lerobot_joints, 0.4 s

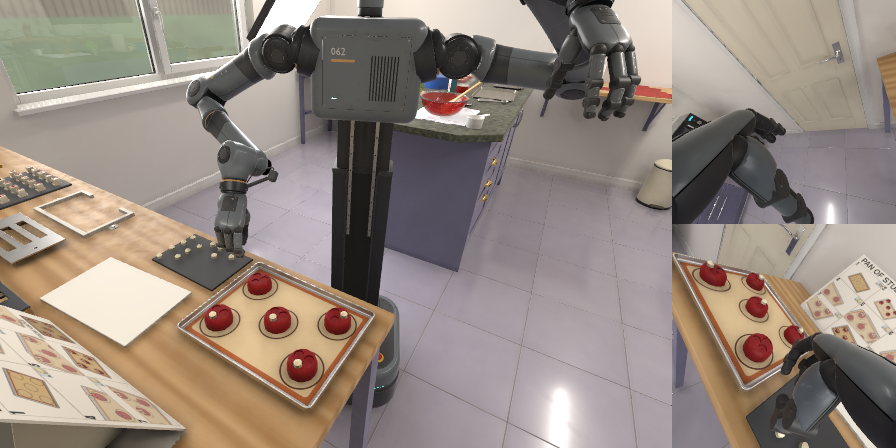R joints -14 64 -32 130 9 -51 57, 423 -258 60, 0 1 -100, 100 8 0, 14, tips 17 25 107, 26 68 109, 6 44 75, -13 40 66. L joints 1 80 33 137 77 -99 53, 440 357 445, 0 -2 -100, -97 -24 0, 96, tips 17 13 122, 29 -106 123, 6 -107 125, -18 -107 121. Torso joints 802. Base. Camera 1081 56 572, -84 -11 -53, -14 99 2
{"right_j1.pos": -14.2, "right_j2.pos": 64.4, "right_j3.pos": -31.6, "right_j4.pos": 130.0, "right_j5.pos": 9.2, "right_j6.pos": -50.8, "right_j7.pos": 56.9, "right_grip.pos": 15, "right_thumb_x.pos": 17.0, "right_thumb_y.pos": 25.2, "right_thumb_z.pos": 107.2, "right_index_x.pos": 25.9, "right_index_y.pos": 67.9, "right_index_z.pos": 109.1, "right_middle_x.pos": 5.6, "right_middle_y.pos": 43.7, "right_middle_z.pos": 74.8, "right_ring_x.pos": -13.1, "right_ring_y.pos": 39.9, "right_ring_z.pos": 66.4, "left_j1.pos": 0.9, "left_j2.pos": 80.3, "left_j3.pos": 33.1, "left_j4.pos": 137.3, "left_j5.pos": 77.0, "left_j6.pos": -99.3, "left_j7.pos": 53.0, "left_grip.pos": 100, "left_thumb_x.pos": 16.9, "left_thumb_y.pos": 12.7, "left_thumb_z.pos": 122.0, "left_index_x.pos": 29.1, "left_index_y.pos": -106.0, "left_index_z.pos": 123.5, "left_middle_x.pos": 5.6, "left_middle_y.pos": -106.9, "left_middle_z.pos": 124.6, "left_ring_x.pos": -18.0, "left_ring_y.pos": -107.0, "left_ring_z.pos": 121.0, "t1.pos": 801.9, "forward.pos": 0.0, "left.pos": 0.0, "turn_left.pos": 0.0}

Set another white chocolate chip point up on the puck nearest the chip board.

{"right_j1.pos": -23.6, "right_j2.pos": 62.2, "right_j3.pos": -26.9, "right_j4.pos": 126.4, "right_j5.pos": 2.3, "right_j6.pos": -47.6, "right_j7.pos": 63.0, "right_grip.pos": 15, "right_thumb_x.pos": 17.1, "right_thumb_y.pos": 25.0, "right_thumb_z.pos": 107.2, "right_index_x.pos": 25.7, "right_index_y.pos": 67.7, "right_index_z.pos": 109.0, "right_middle_x.pos": 5.6, "right_middle_y.pos": 44.1, "right_middle_z.pos": 74.3, "right_ring_x.pos": -13.3, "right_ring_y.pos": 39.9, "right_ring_z.pos": 66.5, "left_j1.pos": 0.9, "left_j2.pos": 80.3, "left_j3.pos": 32.9, "left_j4.pos": 137.3, "left_j5.pos": 76.8, "left_j6.pos": -99.2, "left_j7.pos": 53.0, "left_grip.pos": 100, "left_thumb_x.pos": 16.9, "left_thumb_y.pos": 12.7, "left_thumb_z.pos": 122.0, "left_index_x.pos": 29.1, "left_index_y.pos": -106.0, "left_index_z.pos": 123.5, "left_middle_x.pos": 5.6, "left_middle_y.pos": -106.9, "left_middle_z.pos": 124.6, "left_ring_x.pos": -18.0, "left_ring_y.pos": -107.0, "left_ring_z.pos": 121.0, "t1.pos": 802.6, "forward.pos": 0.1, "left.pos": 0.0, "turn_left.pos": 0.0}
